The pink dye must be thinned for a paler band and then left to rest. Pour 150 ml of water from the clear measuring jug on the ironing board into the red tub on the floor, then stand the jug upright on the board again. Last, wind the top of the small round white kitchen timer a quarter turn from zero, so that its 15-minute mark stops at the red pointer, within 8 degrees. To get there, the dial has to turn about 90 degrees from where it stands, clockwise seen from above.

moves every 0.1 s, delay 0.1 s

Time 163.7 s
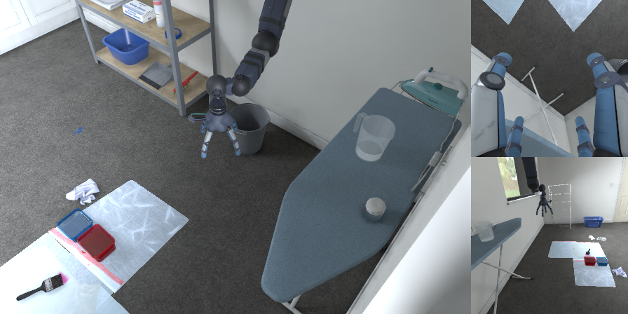C549 R481752484500600500565500576150t500414647i586500647m500586647r414500647e521680528

hold
R500497500
R500490500e500490499
R500482499e500482501
R500477501e500476498
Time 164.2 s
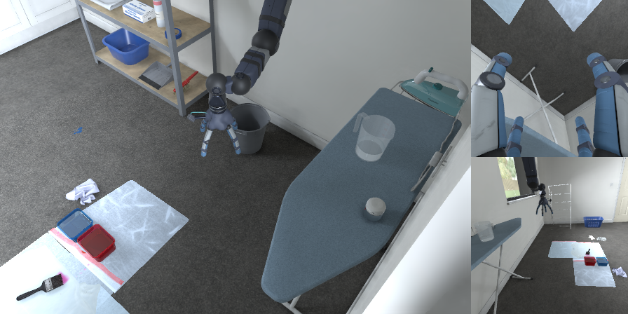C549 R481749484500600500565500576150t500414647i586500647m500586647r414500647e521678527

R500475501e499475494
R500477500e499477496
R500482500e500481502
R500489500e502489508
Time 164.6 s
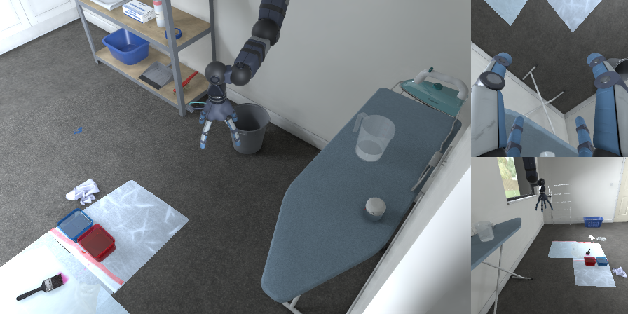C549 R481738484500600500565500576150t500414647i586500647m500586647r414500647e521668526

hold
hold
hold
R500500500
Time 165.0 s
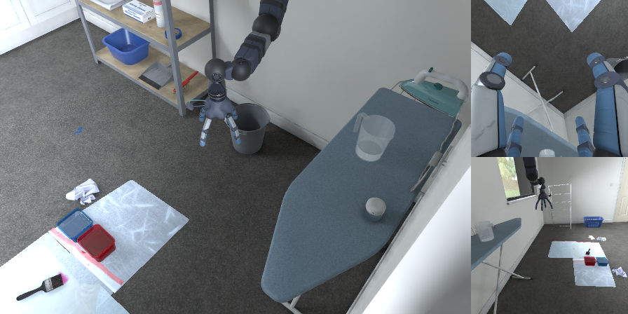C549 R481737484500600500565500576150t500414647i586500647m500586647r414500647e521665528

hold
R502500498500497500500
R506500495500493500500
R513500490499484501500
R521500484498473502500
